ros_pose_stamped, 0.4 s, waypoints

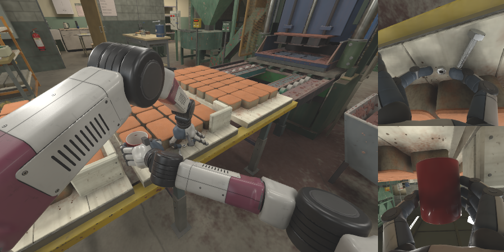R 573 347 895, 52 77 -37, -83 56 0, 71, tips 0 -47 145, 23 40 147, 0 42 147, -23 41 147. L 747 237 781, 17 6 -98, -59 81 -5, 27, tips 0 23 128, 23 -103 129, 0 -22 131, -23 -103 129. Camera 225 30 1284, 78 28 -57, 33 -94 0
right_pose: {position: {x: 0.5727, y: 0.3466, z: 0.8952}, orientation: {x: -0.387, y: 0.731, z: 0.264, w: 0.496}}
right_gripper: {position: 0.0713}
right_thumb: {thumb_x: 0.0000, thumb_y: -0.0471, thumb_z: 0.1447}
right_index: {index_x: 0.0230, index_y: 0.0403, index_z: 0.1467}
right_middle: {middle_x: 0.0000, middle_y: 0.0418, middle_z: 0.1465}
right_ring: {ring_x: -0.0230, ring_y: 0.0409, ring_z: 0.1467}
left_pose: {position: {x: 0.7470, y: 0.2374, z: 0.7812}, orientation: {x: -0.309, y: 0.947, z: 0.003, w: 0.089}}
left_gripper: {position: 0.0270}
left_thumb: {thumb_x: 0.0000, thumb_y: 0.0231, thumb_z: 0.1283}
left_index: {index_x: 0.0230, index_y: -0.1027, index_z: 0.1290}
left_middle: {middle_x: 0.0000, middle_y: -0.0216, middle_z: 0.1307}
left_ring: {ring_x: -0.0230, ring_y: -0.1027, ring_z: 0.1290}

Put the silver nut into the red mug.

right_pose: {position: {x: 0.5728, y: 0.3465, z: 0.8954}, orientation: {x: -0.387, y: 0.731, z: 0.264, w: 0.496}}
right_gripper: {position: 0.0565}
right_thumb: {thumb_x: 0.0000, thumb_y: -0.0143, thumb_z: 0.1389}
right_index: {index_x: 0.0230, index_y: 0.0226, index_z: 0.1446}
right_middle: {middle_x: 0.0000, middle_y: 0.0241, middle_z: 0.1445}
right_ring: {ring_x: -0.0230, ring_y: 0.0232, ring_z: 0.1446}
left_pose: {position: {x: 0.7470, y: 0.2370, z: 0.7796}, orientation: {x: -0.309, y: 0.947, z: 0.003, w: 0.088}}
left_gripper: {position: 0.0188}
left_thumb: {thumb_x: 0.0000, thumb_y: 0.0200, thumb_z: 0.1292}
left_index: {index_x: 0.0230, index_y: -0.1030, index_z: 0.1288}
left_middle: {middle_x: 0.0000, middle_y: -0.0171, middle_z: 0.1307}
left_ring: {ring_x: -0.0230, ring_y: -0.1030, ring_z: 0.1288}
